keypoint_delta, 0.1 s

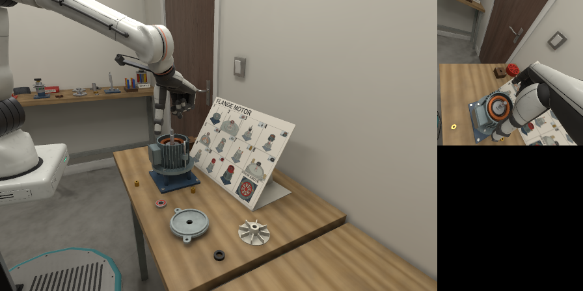R -158 281 821, -6 100 4, 30 -2 95, 100, tips 22 -16 175, 23 148 177, 8 64 121, -14 57 94, -30 56 84. Base. Camera 512, 1 41 91, 100 -3 0

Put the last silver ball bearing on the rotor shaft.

R500500500501500504498500496t500500500i500501500m500498487r500500500l500500500 B500500500
